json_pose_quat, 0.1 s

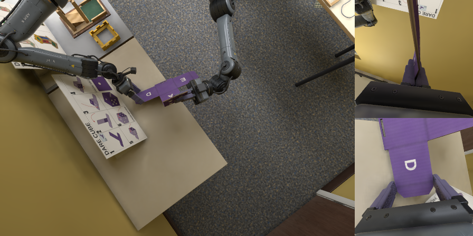R 451 -241 789, 62 30 -72, 77 -8 63, 90. L 603 -103 1037, -10 -93 35, 99 -10 3, 6. Base. Camera 745 -188 1824, -9 6 -99, 49 87 1
{"right": {"position": [0.451, -0.241, 0.789], "rotation": [0.130, 0.647, 0.665, 0.349], "gripper": 0.090}, "left": {"position": [0.603, -0.103, 1.037], "rotation": [0.557, 0.429, 0.374, -0.605], "gripper": 0.006}, "base": [0.000, 0.000, 0.000]}

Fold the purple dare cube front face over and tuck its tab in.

{"right": {"position": [0.450, -0.241, 0.788], "rotation": [0.124, 0.657, 0.661, 0.342], "gripper": 0.085}, "left": {"position": [0.574, -0.103, 1.041], "rotation": [0.596, 0.493, 0.290, -0.564], "gripper": 0.000}}
